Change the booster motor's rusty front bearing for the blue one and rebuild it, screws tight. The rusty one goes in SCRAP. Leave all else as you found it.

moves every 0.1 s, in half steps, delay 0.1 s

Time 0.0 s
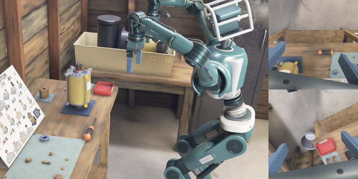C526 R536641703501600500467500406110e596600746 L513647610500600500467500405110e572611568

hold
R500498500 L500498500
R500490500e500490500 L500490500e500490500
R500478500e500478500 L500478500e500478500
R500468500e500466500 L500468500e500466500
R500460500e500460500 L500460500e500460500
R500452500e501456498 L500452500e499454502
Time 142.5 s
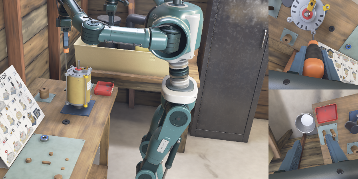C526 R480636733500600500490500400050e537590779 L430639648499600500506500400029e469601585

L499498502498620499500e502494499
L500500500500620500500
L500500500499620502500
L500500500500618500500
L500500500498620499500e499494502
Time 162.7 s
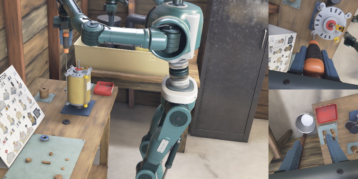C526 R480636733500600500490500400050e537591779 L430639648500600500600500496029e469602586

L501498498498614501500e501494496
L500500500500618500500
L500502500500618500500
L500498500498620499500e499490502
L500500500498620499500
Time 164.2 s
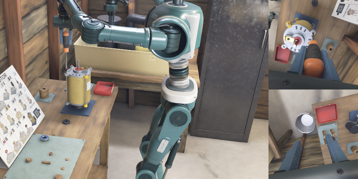C526 R480636733500600500490500400050e537590779 L430638648500600500401500511029e469600586

L500502500498618501500
L500502500498620499500
L500502500500620500500e501496496
L500502500500618500500
L502502501499610502500
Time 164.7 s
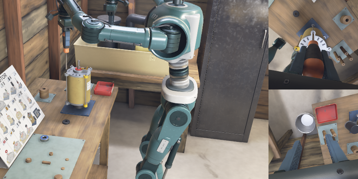C526 R480636733500600500490500400050e537591779 L430639648500600500463500593029e469600586

L502508501500572500500
L500512500500520500500
L498510499500458500500
L500506500500414500500e501500498
L500506500500392500500
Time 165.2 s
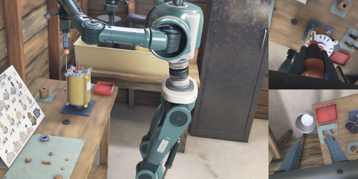C526 R480636733500600500490500400050e537591779 L431640648500600500484500599029e469601585

L498506499501386498500
L498506499501384498500
L498506499500384500500e500502500
L500506500500386500500
L498506499502386501500
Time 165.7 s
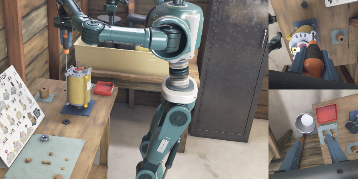C526 R480636733500600500490500400050e537590779 L431640648500600500408500538029e469601585

L498506499502384501500e498502499
L498506499502384499500
L498506499500384500500
L500506500500384500500e499502502
L500506500500384500500
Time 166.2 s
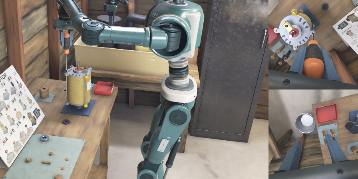C526 R480636733500600500490500400050e537589779 L431640648500600500419500441029e469602585

L498506499502384501500
L498506499502386501500
L498506499502386501500e501504496
L498506499500384500500
L498506499500384500500
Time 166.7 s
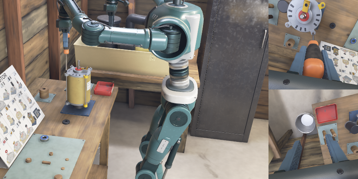C526 R480636733500600500490500400050e537591779 L431640648500600500509500400029e469602585

L498506499500386500500
L498506499502386501500e498502499
L498506499500384500500
L498506499500392500500
L500506500500432500500
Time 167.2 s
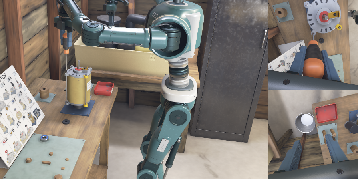C526 R480636733500600500490500400050e537589779 L431640648500600500590500456029e469603586

L500506500500472500500
hold
L499506498500500500500
hold
L498504499
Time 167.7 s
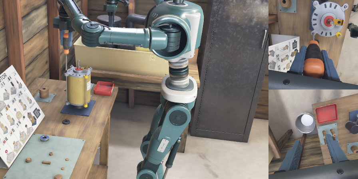C526 R480636733500600500490500400050e537590779 L431640648500600500597500476029e469603586

Re500500500 L500492500e500486500
L500476500e500466500
L500446500500510500500e504442499
L502420499500522500500e507430504
L507402491500536500500e512420501
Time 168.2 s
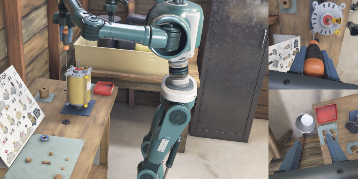C526 R480636733500600500490500400050e537589779 L430633648500600500596500471029e469597586

L510400480499544502500e517416490
L520426450499552502500e521432454
L534458422498558499500e525460420
L542486404499556498500e529478398
R499500498500500500475 L545502398499552498500e534490393
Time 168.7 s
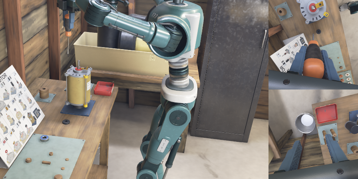C526 R480636733500600500490500400050e537590779 L436614636499600500574501432029e474580577

R493504490 L545508398498550499500e538504394
R481508478 L547508401498550499500e540518401
R464512457 L545508400499550498500e545524407
R450518436 L543510398499550498500
R439522422 L544510396500550500500
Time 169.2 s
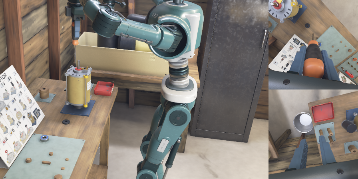C526 R475637726500600500490500400025e532588777 L448616610499600500536500407029e484581550

R434522417 L545510398498550499500
R433524414e410484437 L541508406498546499500
R433524414499502502500 L536506417498542499500
R433524414 L528504439498530499500
R431524412 L517504461498520499500
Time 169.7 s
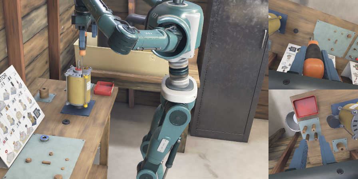C526 R457644704501600500489500401025e508584762 L459618586499600500495500400029e500589531

R431524414 L507502483
R430524416e436508411
R432526416
R436532418
R450550436 L500500500
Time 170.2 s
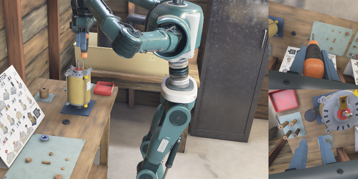C526 R440650681501600500489500401025e490587739 L461618583499600500489500401029e504591528

R463564456
R479560479
R493540494
R498520501
hold
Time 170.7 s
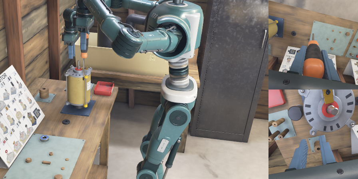C526 R434663673501600500489500401025e484596726 L461618583499600500489500401029e504591528

hold
hold
R502510501e500498500
R502524501e500504500
R502538501
R501546502
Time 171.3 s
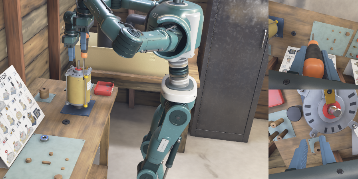C526 R434667673500600500489500401025e484596726 L461618583499600500489500401029e504590528

R500540500
R500528500
R500516500
hold
hold
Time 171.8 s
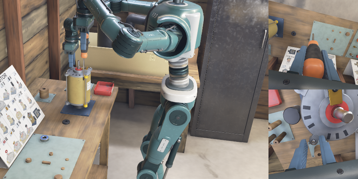C526 R434675673501600500489500401025e483601726 L461618583499600500490500401029e504590528

R500500500499500502475
hold
hold
R500498500
hold
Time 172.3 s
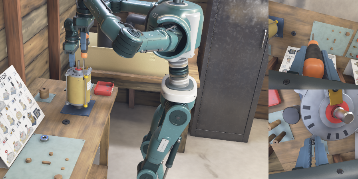C526 R434675673500600500489499401008e483601726 L461618583499600500490500401029e504590528

hold
R500500500
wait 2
R500490500
R500476500
R500456500
R500440500e503466503
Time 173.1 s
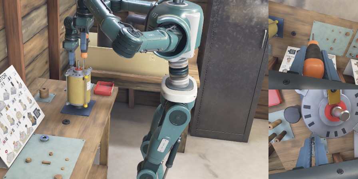C526 R434671673500600500489500401008e483600726 L461618583499600500489500401029e504590528

R500420500501500498500e506456502
R500404500e508448500
R500394500
R500394500
R500396500
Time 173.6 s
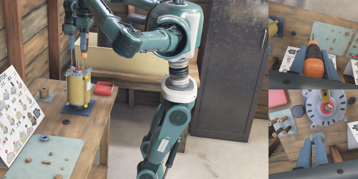C526 R434648673500600500489500401008e485589727 L461618583499600500490500401029e504590528

R499396502
R500402516e515454498
R500416537e518458511
R497448570e523476538
R496480595
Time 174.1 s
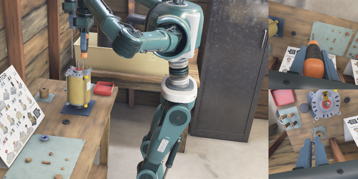C526 R433623678500600500490500401008e488577727 L461618583499600500489500401029e504590528

R495498607
R495500607
R495500605
R495500605e528504547
R495500607e527502543
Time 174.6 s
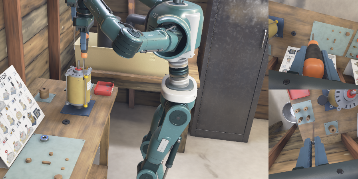C526 R432622706500600500490500401008e495578742 L461618583499600500489500401029e504590528

R496506603e524508540
R498536582e517520536
R498568558
R498590529
R499600510
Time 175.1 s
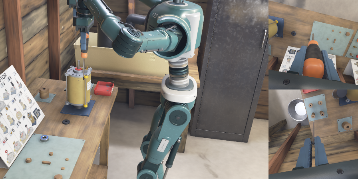C526 R431632727500600500489500401008e500582752 L461618583499600500489500401029e504590528

R500598500
R501586498e496532505
R500562500
R500538500
R500516500
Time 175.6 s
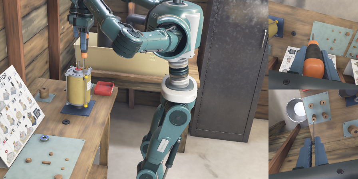C526 R430653727500600500489500401008e500592755 L461618583499600500490500401029e504591528

hold
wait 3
R500510500
R498520499
R498530499
R498530499
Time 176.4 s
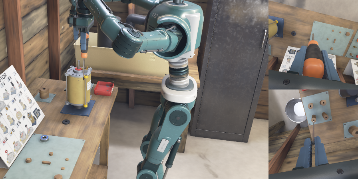C526 R430656727500600500489500401008e499594755 L461618583499600500489500401029e504591528

R500530500
R500524500
R501518498
R501514498
hold
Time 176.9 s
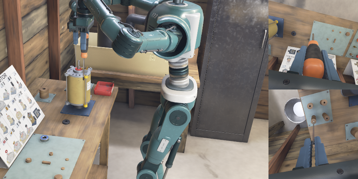C526 R430663727500600500489500401008e499598755 L461618583499600500489500401029e504591528

hold
hold
R500510500
R500526500
R500550500e497518497
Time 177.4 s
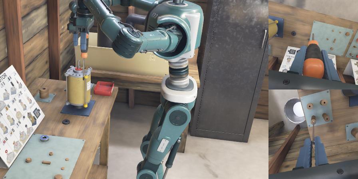C526 R430666727500600500489500401008e499598755 L461618583499600500489500401029e504591528

R502568501e493522494
R502572499
R501568498
R500550500
R500534500
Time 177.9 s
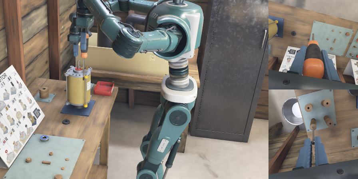C526 R430682727500600500489500401008e497605753 L461618583499600500490500401029e504591528

R500514500
R500504500
hold
hold
R500500500500500500517
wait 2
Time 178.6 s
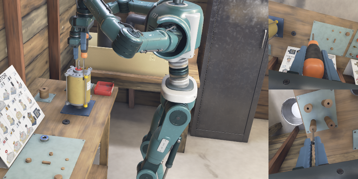C526 R430685727500600500489500401009e497607753 L461618583499600500489500401029e504591528

hold
hold
hold
R500494500
R500482500
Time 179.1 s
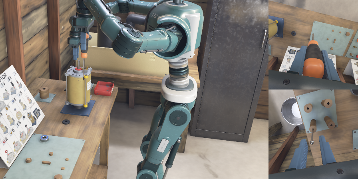C526 R430685727500600500489500401025e497607753 L461618583499600500489500401029e504591528

R500462500
R500438500
R500418500
R500404500e509450507
R505402491
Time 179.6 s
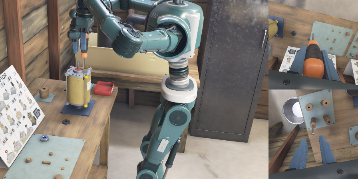C526 R430673727500600500489500401025e498602755 L461618583499600500489500401029e504591528

R511406476
R522428452
R532458430
R541484414
R544496409e492484485
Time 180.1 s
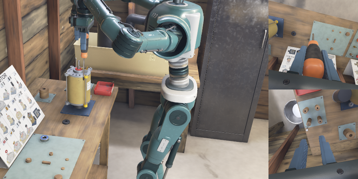C526 R435652718500600500489500401025e499592755 L461618583499600500489500401029e504590528

R545498407e487484480
R544500404e482488474
R544500404e480490469
R545502407e479488465
R544504409
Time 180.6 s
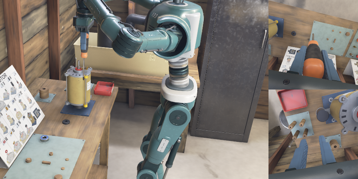C526 R447652693500600500489500401025e496588749 L461618583499600500489500401029e504590528

R543510408500500500500
R537526421
R526546443
R516554467
R508544486
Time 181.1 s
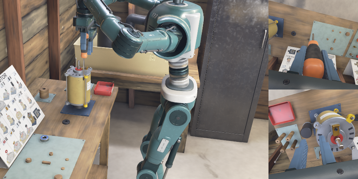C526 R457657672500600501489501401025e489589738 L461618583499600500489500401029e504591528

R503526497
hold
hold
hold
R500510500
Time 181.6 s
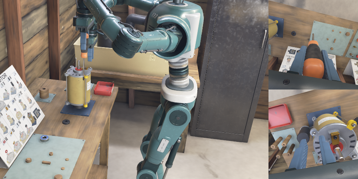C526 R458664670500600500489500401025e488593737 L461618583499600500489500401029e504591528

R500524500
R500538500
R500546500e495516495
R500542500
R500530500
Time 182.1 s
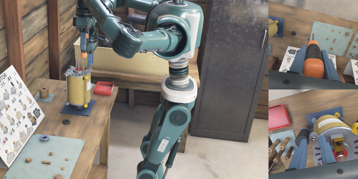C526 R458672670500600500489500401025e487596736 L461618583499600500489500401029e504591528

R500516500
hold
hold
R500498500500500500475
hold
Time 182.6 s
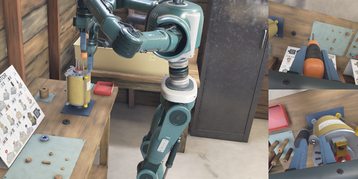C526 R458675670500600500489500401024e487598735 L461618583499600500489500401029e504590528

hold
hold
hold
hold
hold
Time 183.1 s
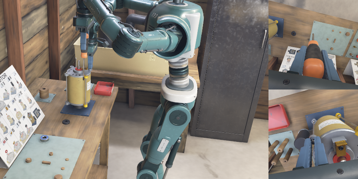C526 R458674670500600500489500401007e487598735 L461618583499600500490500401029e504590528

hold
R500490500
R500474500
R500452500
R500432500
R500410500
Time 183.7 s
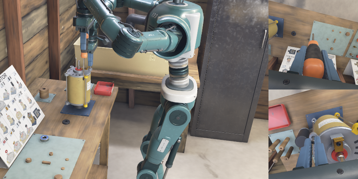C526 R458669670500600500489500401007e487595736 L461618583499600500489500401029e504590528

R500394500e513444504
R500388500e516440502
R500388500e516444500
R500388500
R496392505
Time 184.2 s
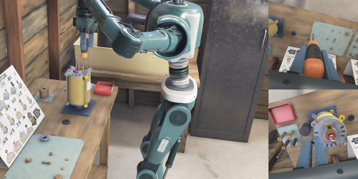C526 R458642670500600500489500401007e491582737 L461618583499600500489500401029e504591528

R482410528
R464436554
R449468579
R440490589e516506532
R438500595
